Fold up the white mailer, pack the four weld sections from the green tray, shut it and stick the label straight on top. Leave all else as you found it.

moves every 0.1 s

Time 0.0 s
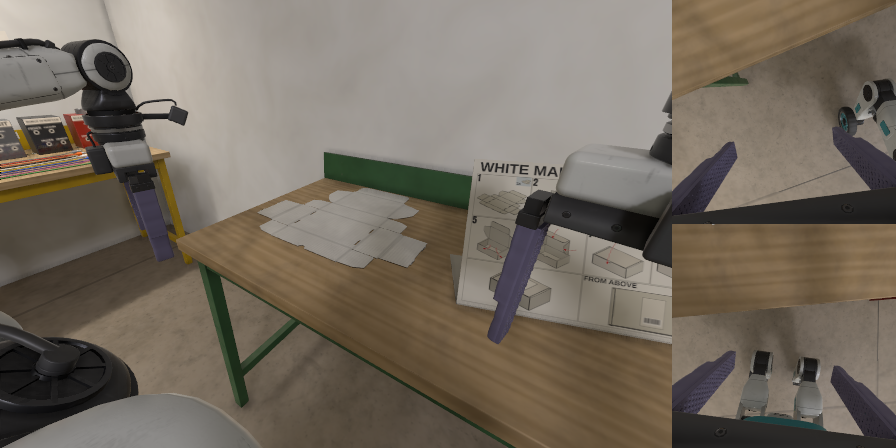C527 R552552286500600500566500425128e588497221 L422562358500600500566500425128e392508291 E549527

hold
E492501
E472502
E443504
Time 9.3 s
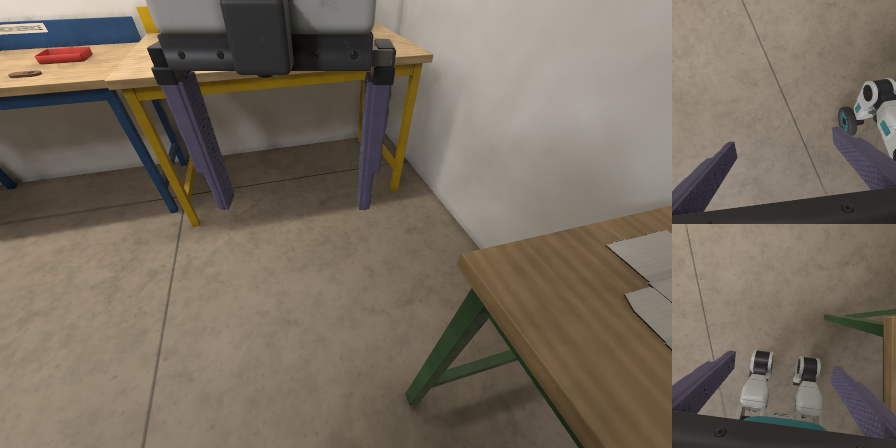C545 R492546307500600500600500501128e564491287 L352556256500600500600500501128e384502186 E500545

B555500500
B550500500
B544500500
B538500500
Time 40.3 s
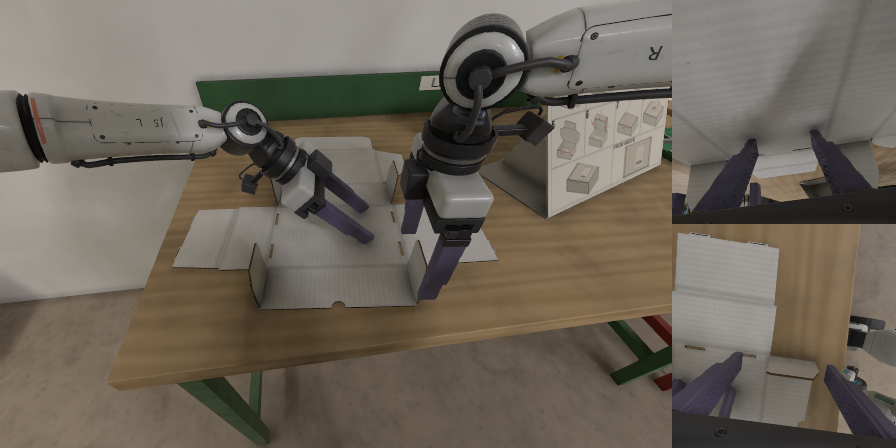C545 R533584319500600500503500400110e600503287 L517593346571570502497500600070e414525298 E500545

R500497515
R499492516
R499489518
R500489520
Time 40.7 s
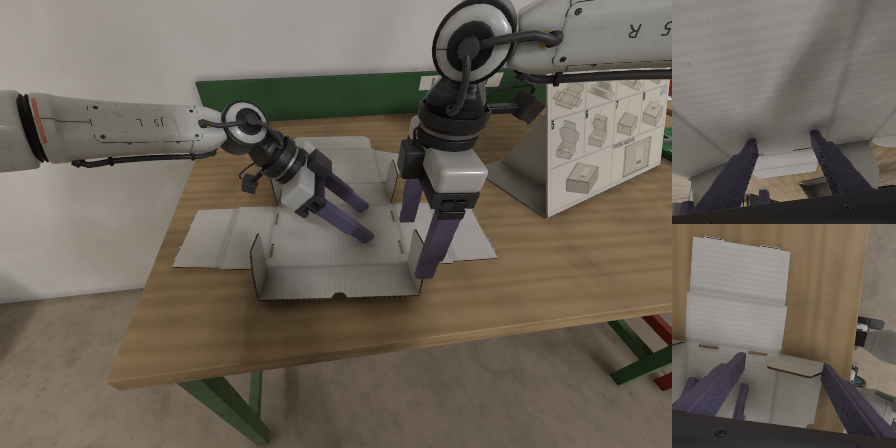C545 R532580324500600498504498400101e598503289 L517592347571570503496500600070e414525298 E500545

R500489523502500500497
R499490525502500500487
R499493527 L500517498500501503500
R499498527502501500482
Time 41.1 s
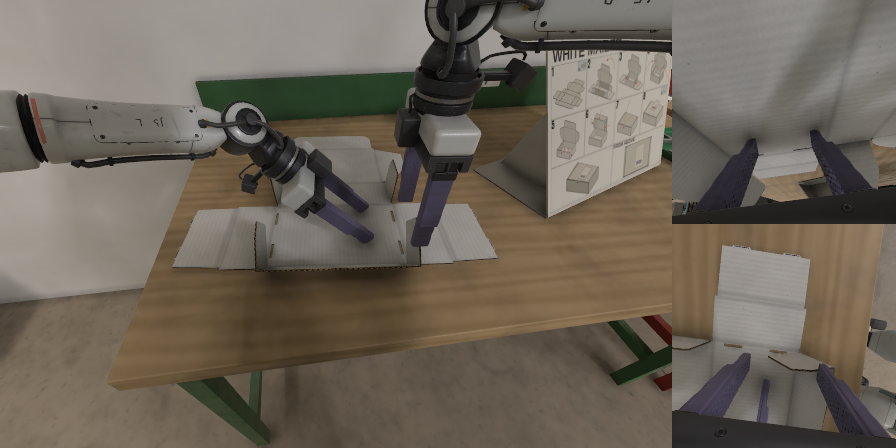C545 R532575333500600498503498400078e594503291 L517592346571570503496500600070e414525298 E500545

R499502526
R499507524502500500487e490502505
R499510520
R500511515
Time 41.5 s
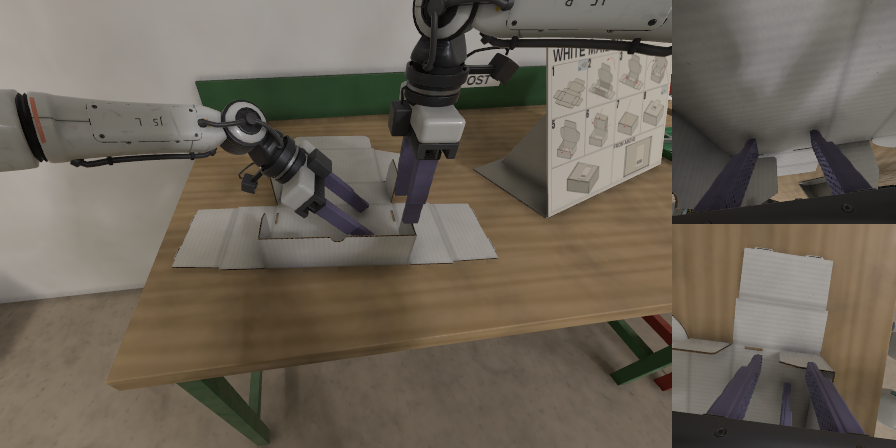C545 R531577341500600499503499400058e589504294 L517592346571570503496500600070e414525298 E500545

R500511508
R500510503
hold
hold
L487499496500501506489
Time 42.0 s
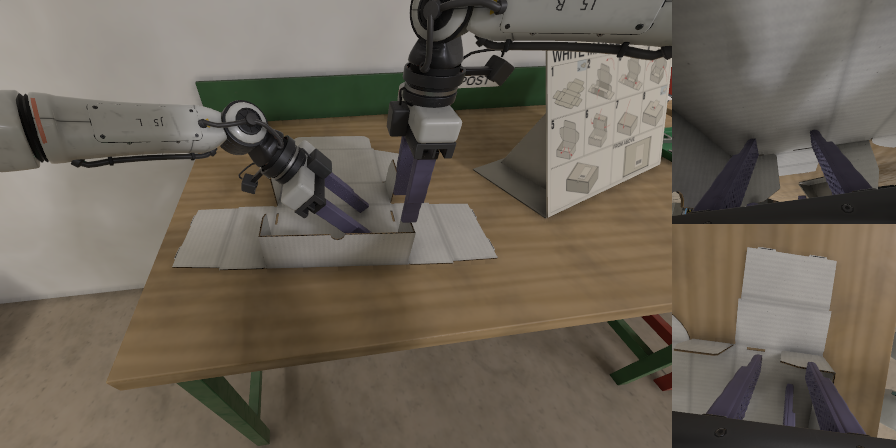C545 R531577342500600499503499400059e588505295 L517592347571570503496500600070e414525298 E500545

L473482493500501509478e490468489
L468465493500500509500
L470460490500500509471
L471463482500500508500
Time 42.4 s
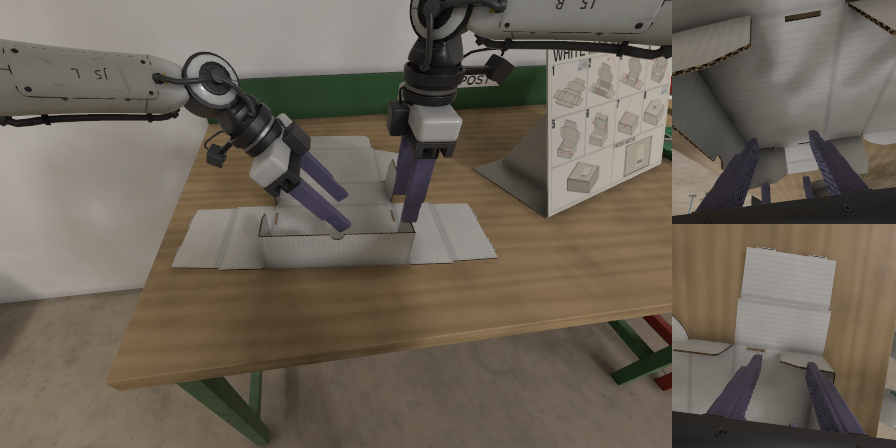C545 R531577341500600498503498400059e588505294 L504580342562579503496500600055e408511292 E500545

L473468474499500508481
L481480464499500508500
L491494459499501508494
L503514470499501506500e504485493
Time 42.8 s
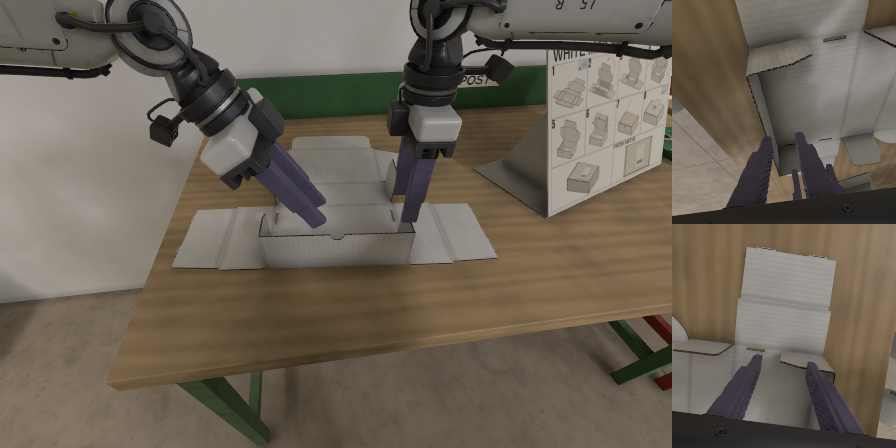C545 R531577341500600498503498400059e588505294 L496571327552585503496499600030e401500282 E500545

L514531485499500504482
L521541495
L522542500
L514526501
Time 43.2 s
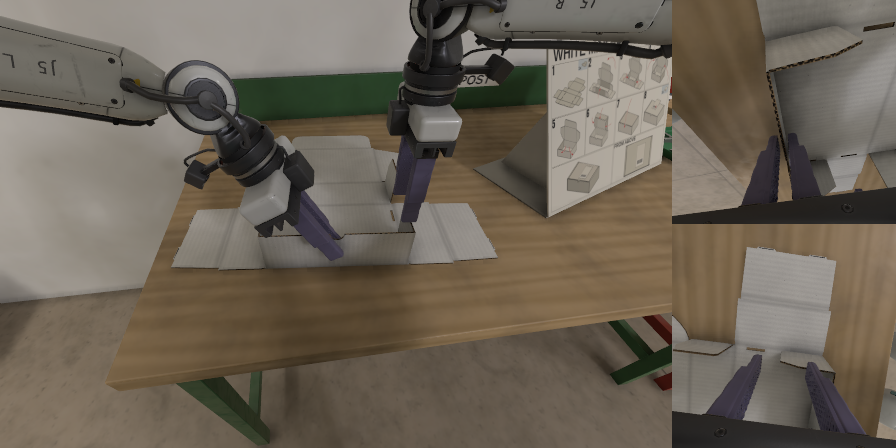C545 R531577341500600498503498400059e588505294 L504587323549587502496500600012e410501287 E500545

L505509501
hold
L500501501500500500488
hold
hold
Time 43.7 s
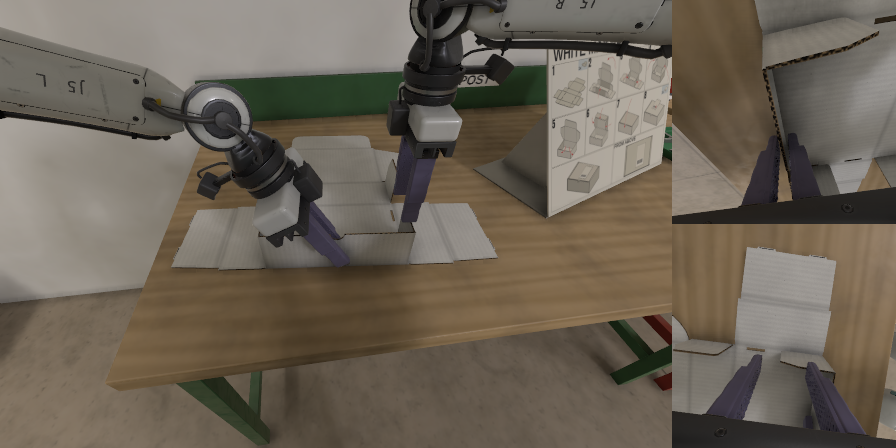C545 R531577341500600498503498400059e588505294 L505589323549587502496500600012e411501289 E500545

L500500501
hold
R501510503
hold
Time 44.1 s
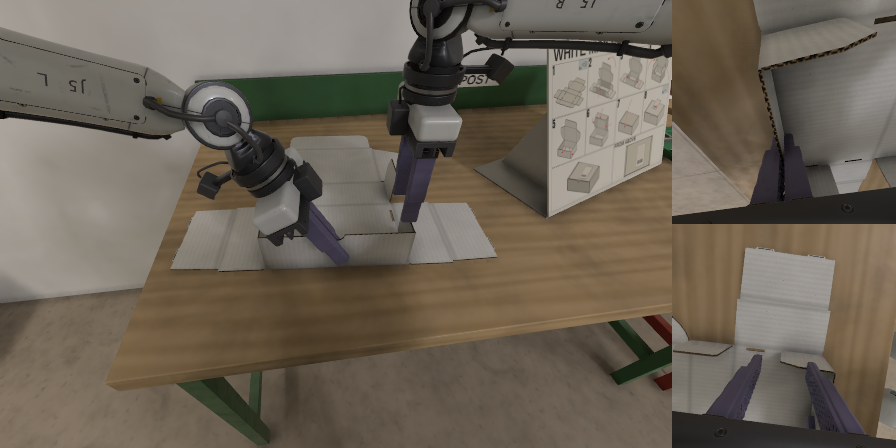C545 R531577341500600498503498400059e588505294 L505589323550587501495501600003e411502289 E500545

hold
R501508504502500500520
R502499507
R503489513503501500533
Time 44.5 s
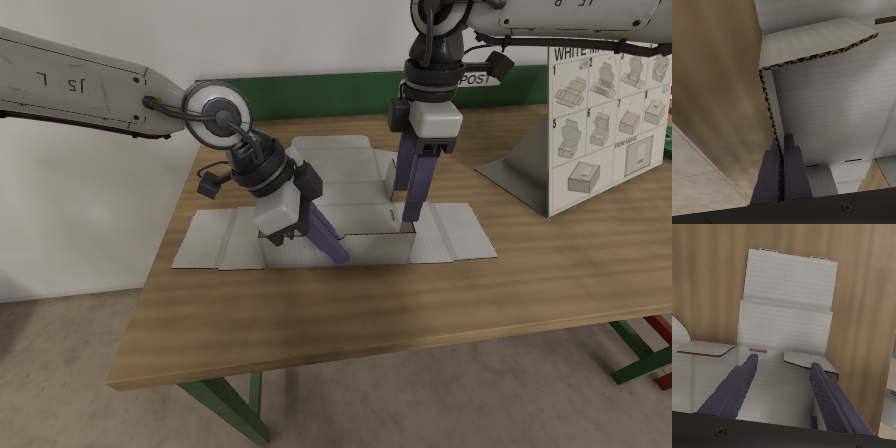C545 R532576343500600498503498400080e587505294 L505588323549587502496500600003e411501288 E500545

R501487524 L499502500501501500500
R499490535502500500515 L499504500
R499496542 L500504501
R499499543501500500504
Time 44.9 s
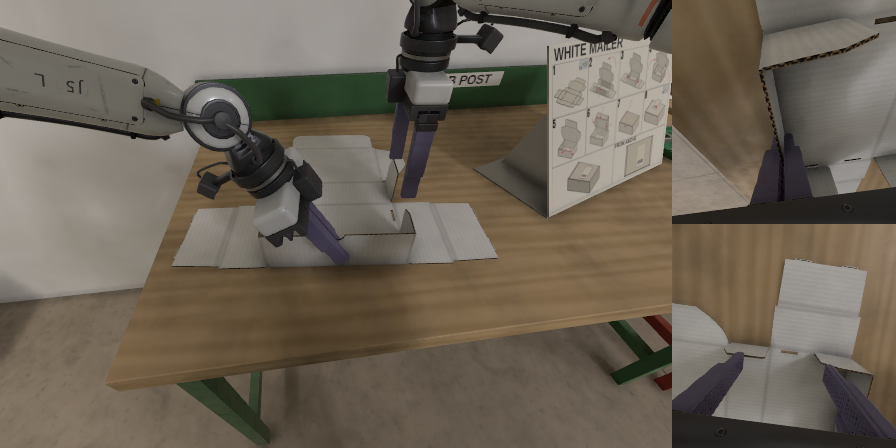C545 R531572356500600499503499400106e578507298 L505589323550587502496499600003e411501288 E500545

R500509538501499500500
R501520531
R501527518
R500528504501500499490
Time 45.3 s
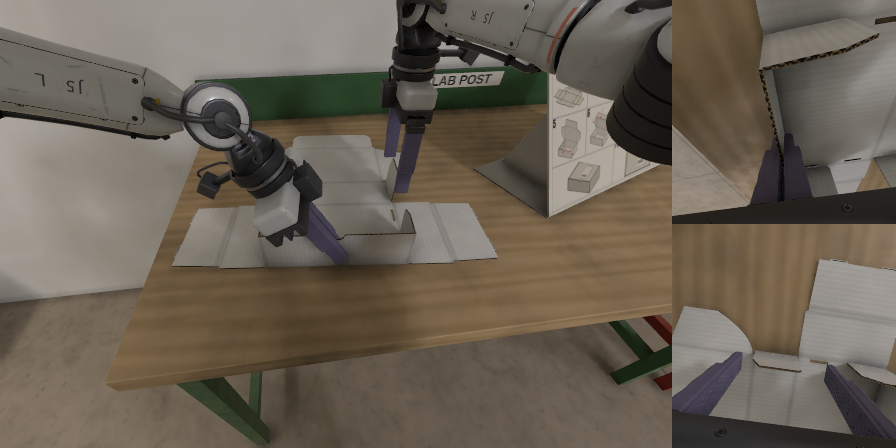C545 R531581369500600500504500400110e566516302 L505589323550587502496500600003e411501288 E500545

R501518493
R501505487
R501495484500500501500
R500491481
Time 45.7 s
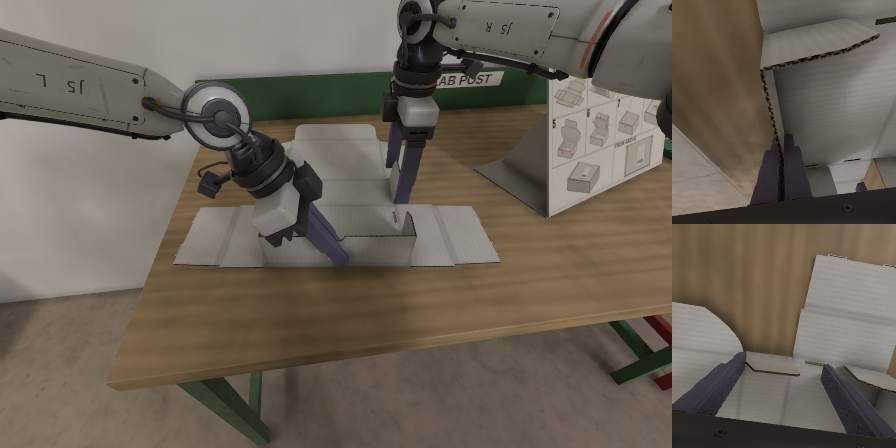C545 R532582364500600502504502400101e574514301 L505589322550587501499500600003e411502288 E500545

R500489480e513486493
R500490477497500500494
R500490474
R500492472497499500479
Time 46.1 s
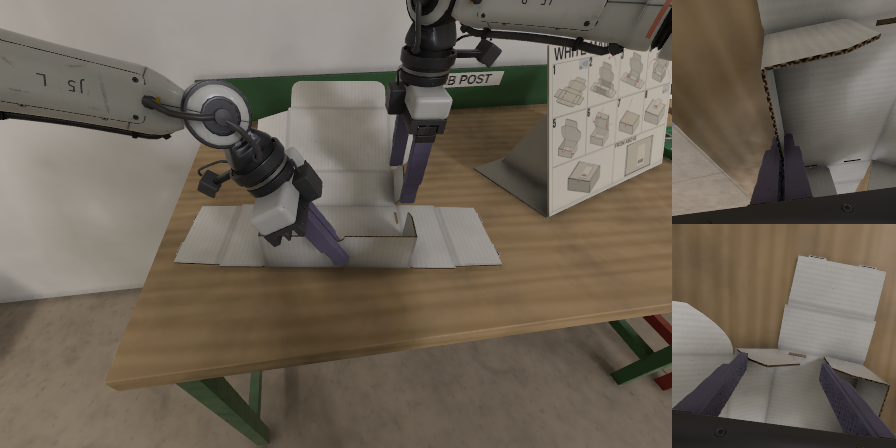C545 R532575356500600503504503400086e580507298 L505588322550587500499500600003e410502289 E500545

R501497470
R501505470496500500482
R501511477
R501514484
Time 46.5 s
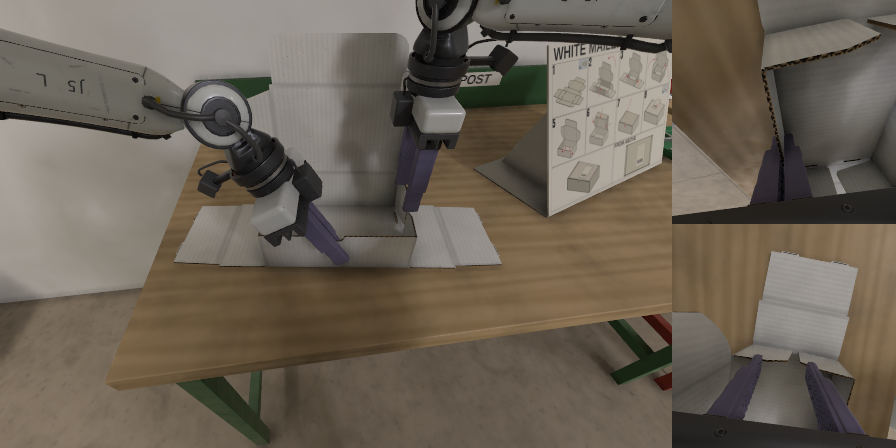C545 R532576345499600502504502400058e588504294 L505588322550587500499500600003e410502289 E500545

R501514492
R501512498
R501512500
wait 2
L500501502500500500500
hold
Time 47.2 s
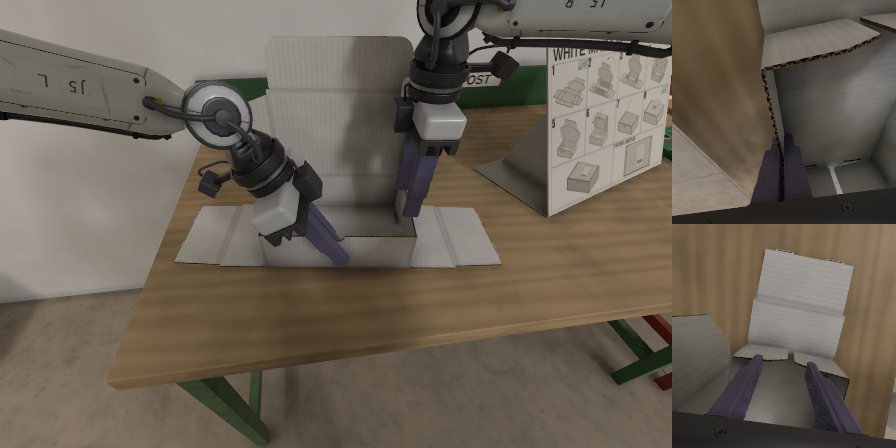C545 R532576344499600502504502400057e589505294 L505588322550587500499500600003e410502289 E500545

hold
hold
R501512501 L500501501500500500500
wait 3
L500501501499500500527
hold
hold
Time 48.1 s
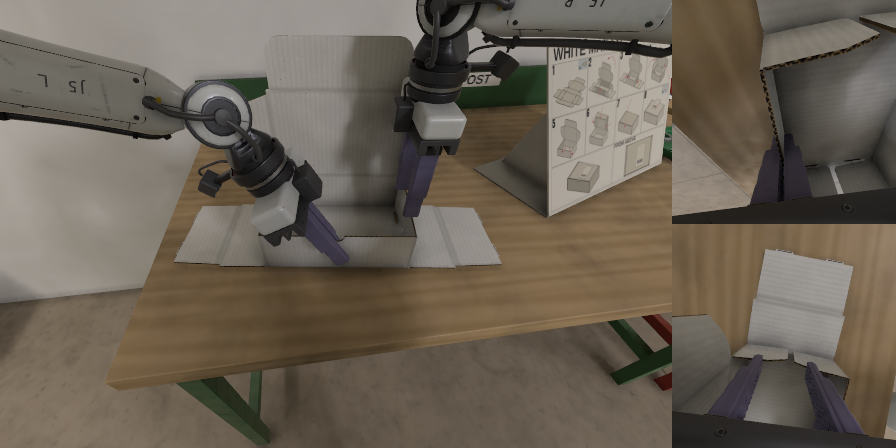C545 R532577344500600502504502400057e589505294 L505588322550587500500500600003e410503289 E500545

hold
hold
hold
L498497502500498500500
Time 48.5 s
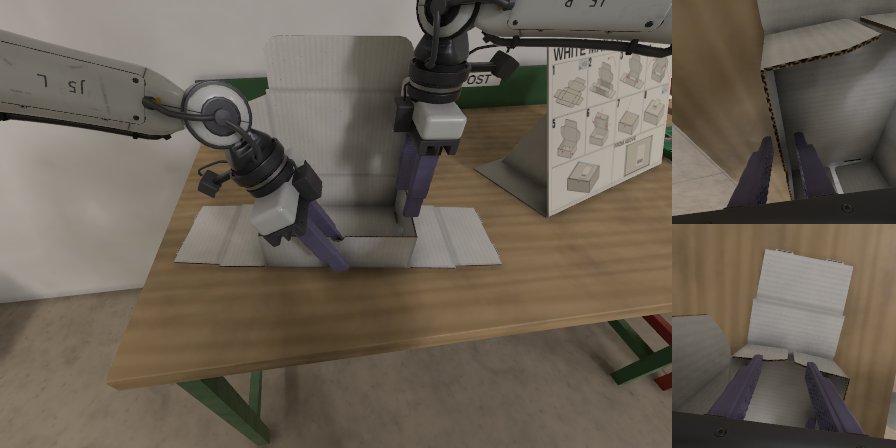C545 R532577344500600502504502400058e589505294 L505588322550587500500500600030e410503289 E500545

L489483503500498502500
L480469503500500504500
L477461501500502504500
L474463501500505505492
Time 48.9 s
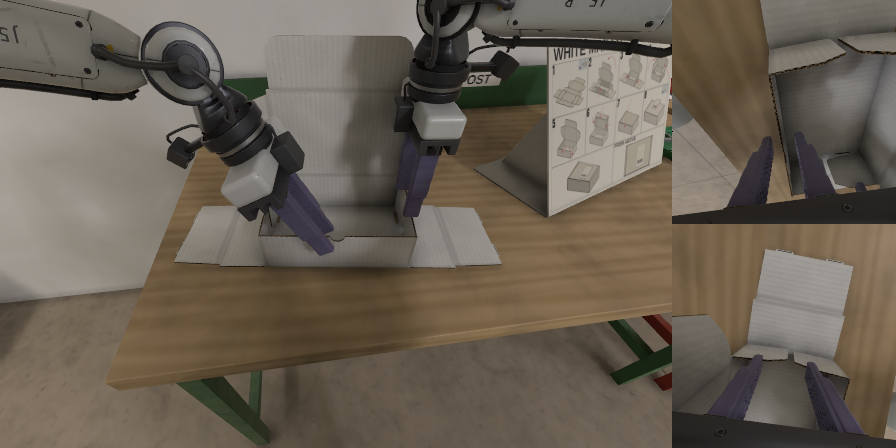C545 R532577344500600502504502400058e589505294 L498576322546589501499499600030e405498283 E500545

L467473503503512507500e490492487
L460484505506520510483
L455490507507525511500
L454492508508527511490
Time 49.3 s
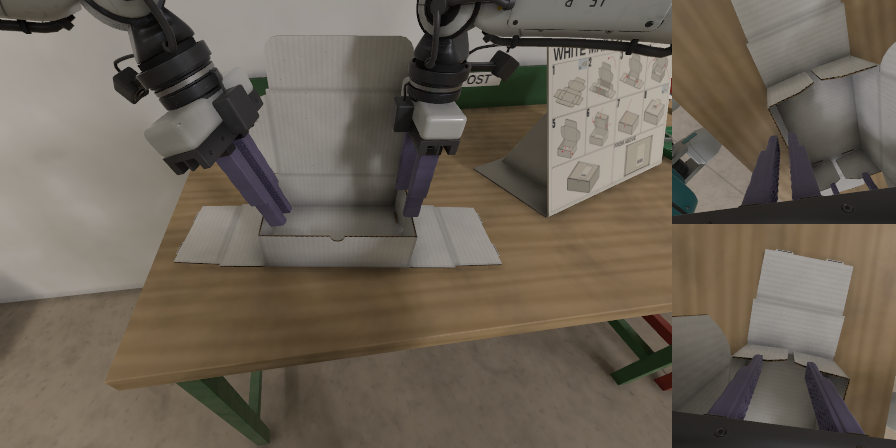C545 R532576344499600502504502400058e589505294 L481567324534594498526493596013e400496278 E500545

L453494508508527511500e490500492
L453495509508527511495
R501513501 L455502512507527510500
R501514501 L457510516505527509500
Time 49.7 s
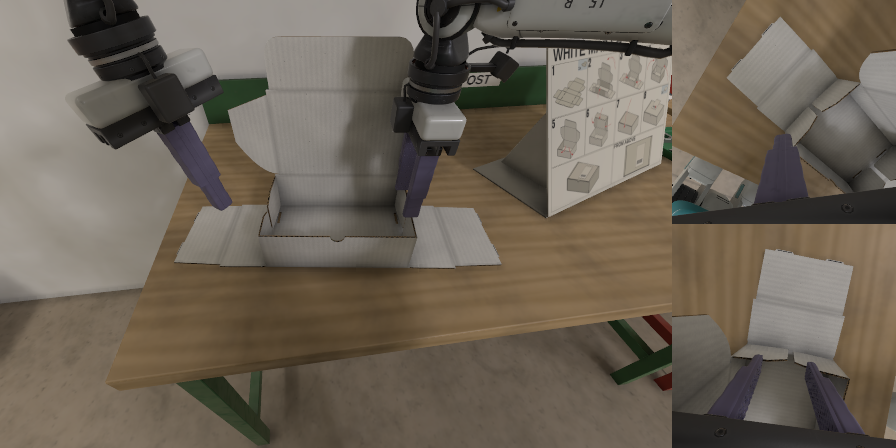C545 R532577344499600502504502400057e589505294 L460565327519598499564488576000e395498275 E500545

R501515501 L459517519503527508500
R501516501 L461520520502527507500e496511503
L461521520502527507500e497510503
L461521521503527507500e496512503
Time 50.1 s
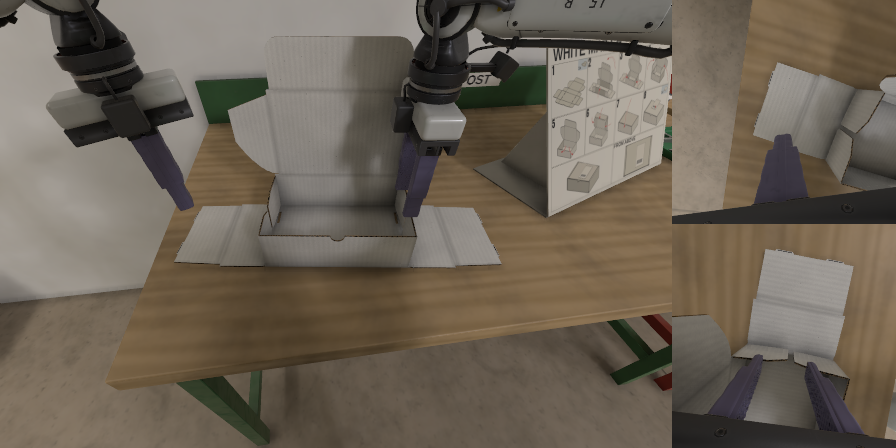C545 R532577344500600502504502400057e589505294 L442572335508600498590494543000e392504276 E500545

L461521521503527506500e495512503
R501516501 L464523518502526506500
L479530509501519504500
L495535501501512502500
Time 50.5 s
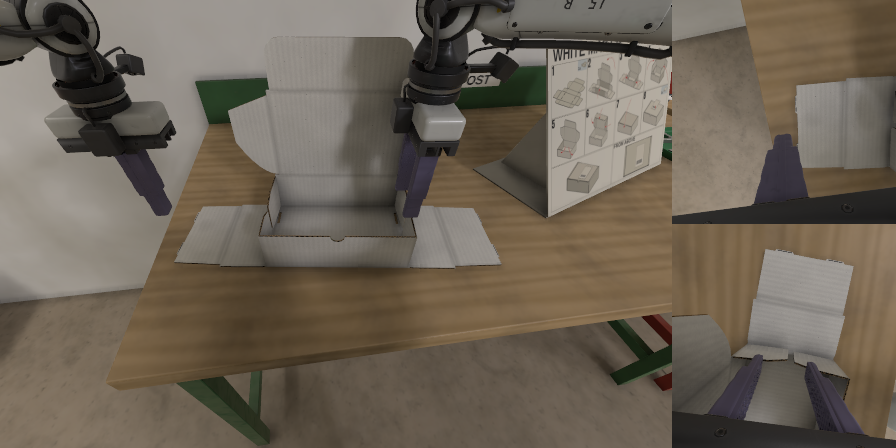C545 R532577344500600502504502400057e589505294 L428583341500600499600500507000e390510277 E500545

L501532498501507501500
L502525499500504500500
L502518500
L502512501
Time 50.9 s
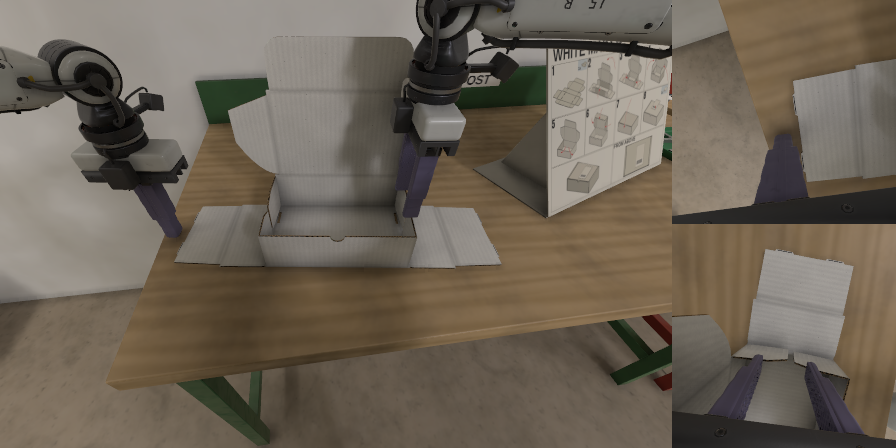C545 R532577344500600502504502400057e589505294 L428594340500600500600500500000e389514278 E500545

L501507502
L501503502
hold
hold
L504503502
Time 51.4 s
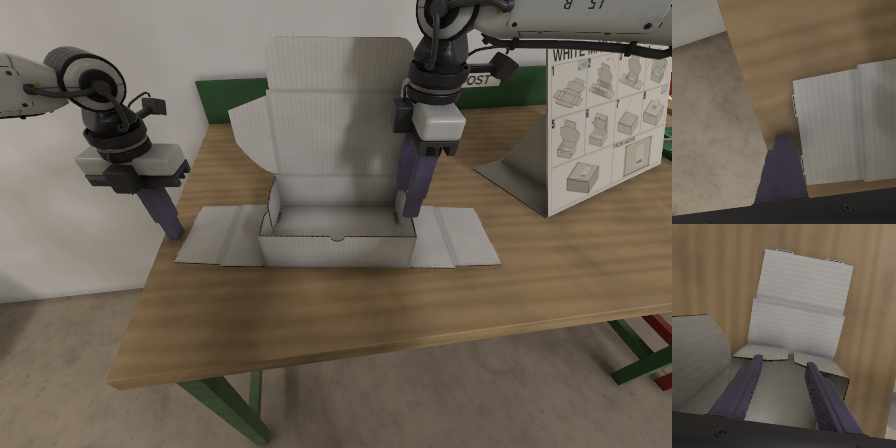C545 R532577344500600502504502400057e589505294 L429595340499600500600501500000e389515279 E500545

L508503502
L512503502
L512502501e505496503
L508498501
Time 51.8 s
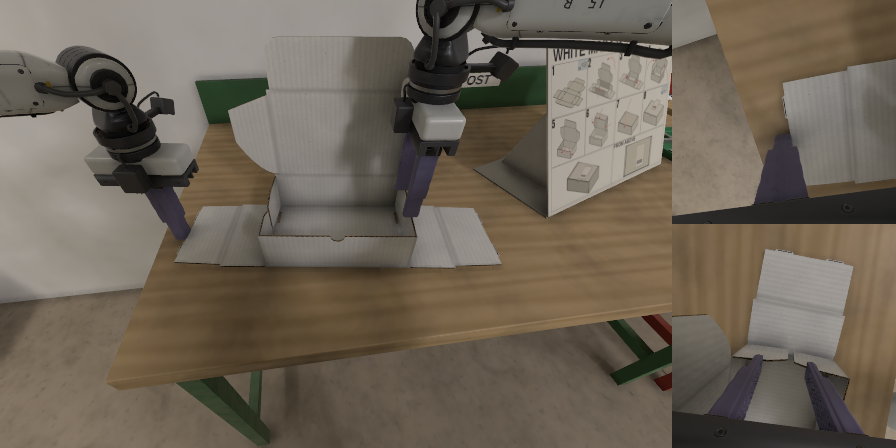C545 R532577344500600502504502400057e589505294 L432595340499600500600501500000e390514280 E500545

L505493501
L507486501
L509481502
L512477502
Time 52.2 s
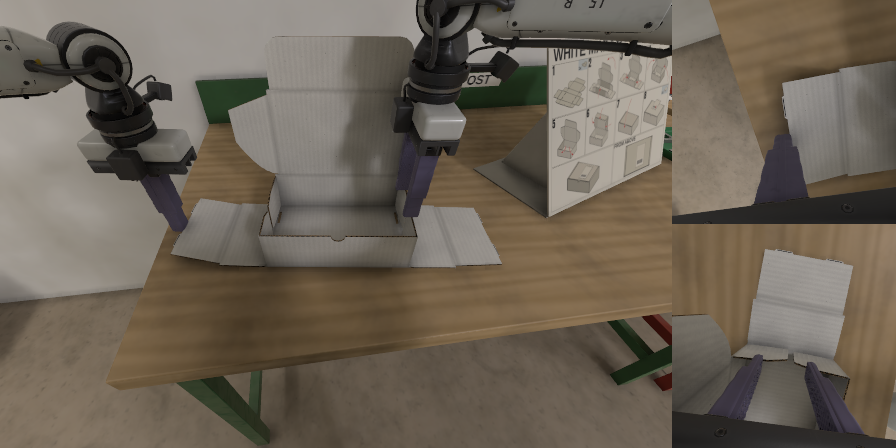C545 R532577344500600502504502400057e589505294 L433588340498600500600502500000e391511280 E500545

L514475502
L518475502
L516478502
L496489502500501499500e498494495
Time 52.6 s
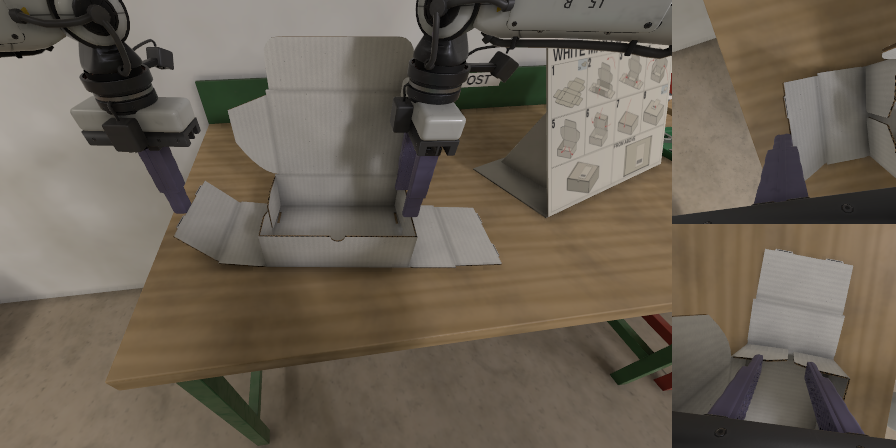C545 R532577344499600502504502400057e589505294 L438578340499600500600501500000e394507280 E500545

L476504502
L474524503
L483540502
L495538502
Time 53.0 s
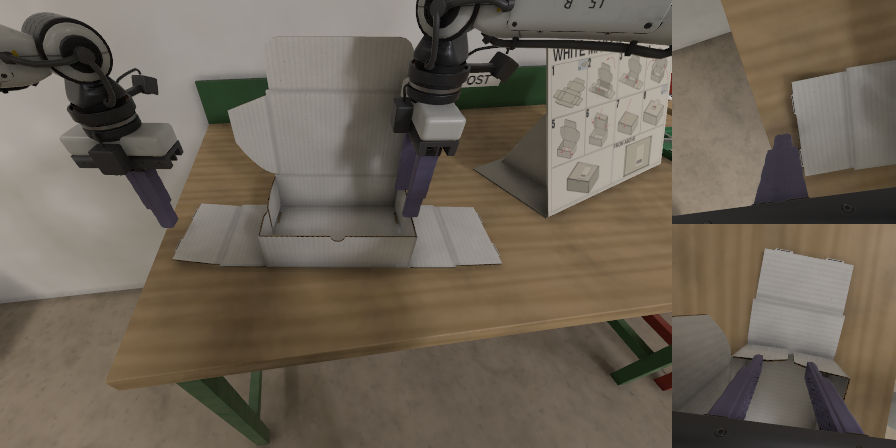C545 R532577344499600502504502400057e589505294 L428589340500600500600500499000e389511277 E500545

L504527502
L509514501500500498500
L510504501500500495500
L510494501500500490500
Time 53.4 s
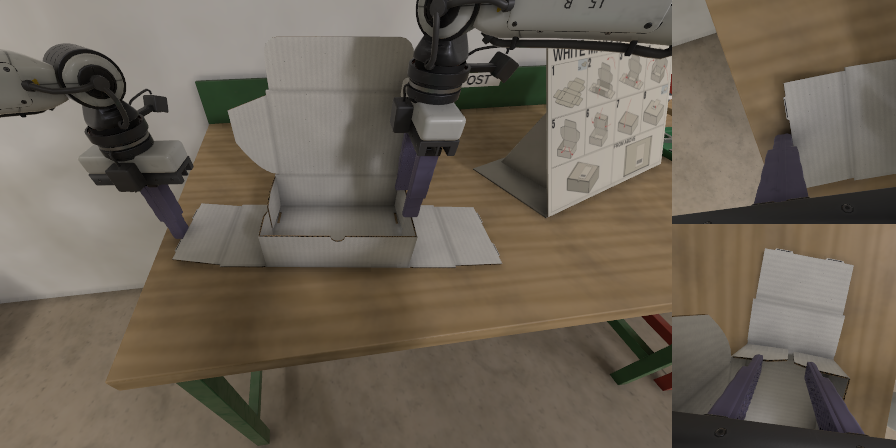C545 R532577344499600502504502400057e589505294 L432594340505600500600495499000e389515278 E500545

L510486502499500485500e490501489
L513483502499500483500e489503488
L517482502500500483500
L523484501500500483500
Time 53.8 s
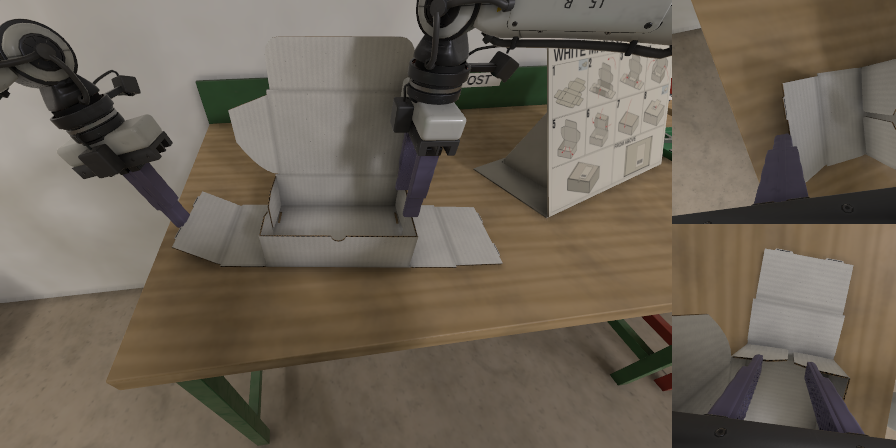C545 R532577344500600502504502400057e589505294 L436585340529596500596471500000e384517274 E500545

L529487501500501484500
L534498502500501490500
L533506503502499496517
L522499502507497497500
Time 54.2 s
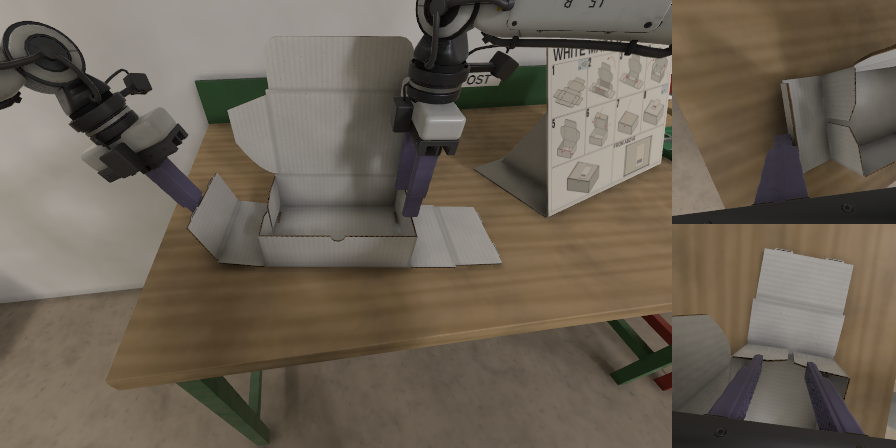C545 R532577344499600502504502400057e589505294 L449584340540591504591460499000e384519274 E500545

L512488502512494495535
L510482502514493495500e483496474
L515480501514493496531
L521485501514493496500
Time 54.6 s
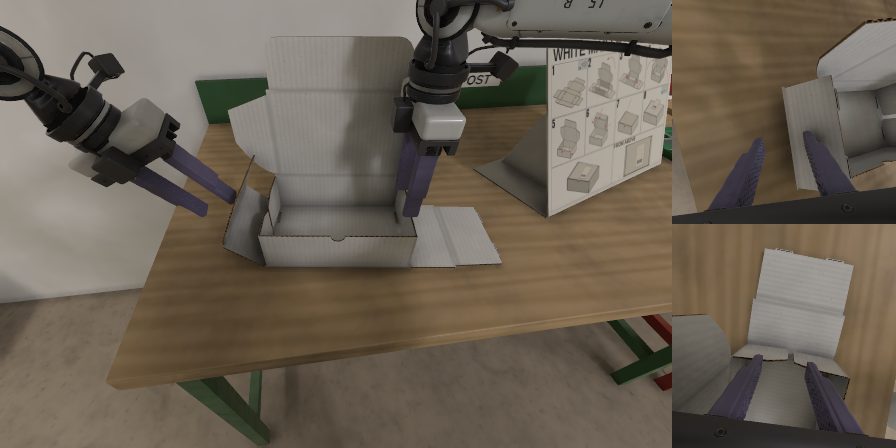C545 R532577344500600502504502400057e589505294 L455575341544585529589454500052e378517265 E500545

L526491501514493496505
L531496501513493498500
L535500501512493500500
L534504501511494503500
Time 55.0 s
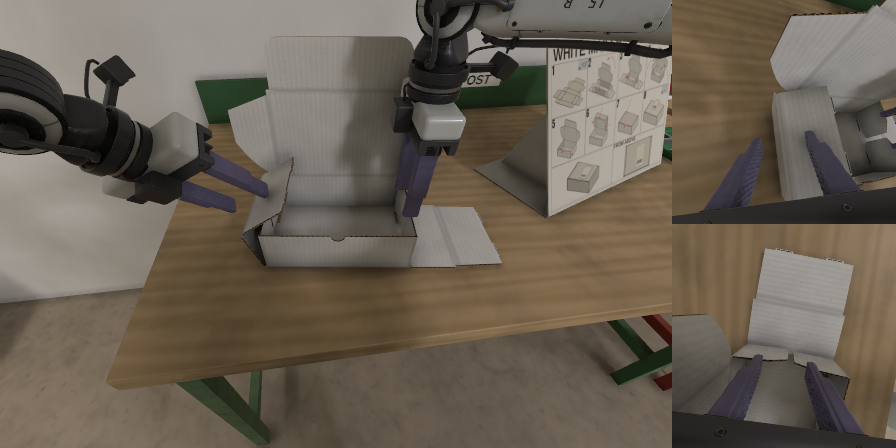C545 R532577344500600502504502400057e589505294 L469573341541576551588453500057e378515264 E500545

L529505501510495506497
L524506502509496510500e528482528
L518506503508496512500e532481528
L510504503505498507500e521488516
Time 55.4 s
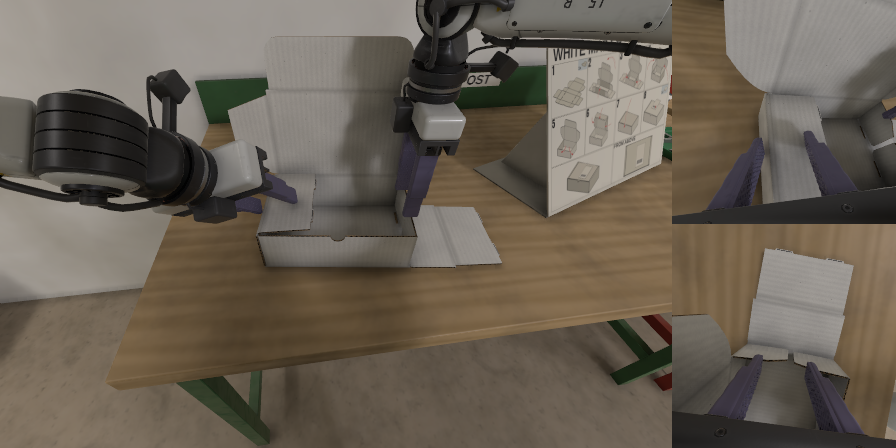C545 R532577344499600502504502400057e589505294 L478575340527572563594465499054e389508276 E500545

L503502502502499502500e507497505
hold
hold
hold
hold
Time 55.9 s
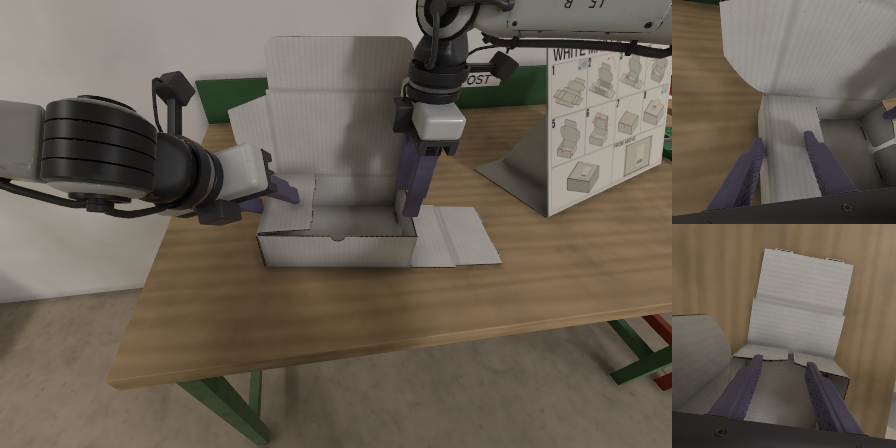C545 R532577344500600502504502400057e589505294 L478574341526572564594466499054e391507277 E500545

L501507502499500508500
L502512501500499516500
L501516501500499519500
L499517501499500518495
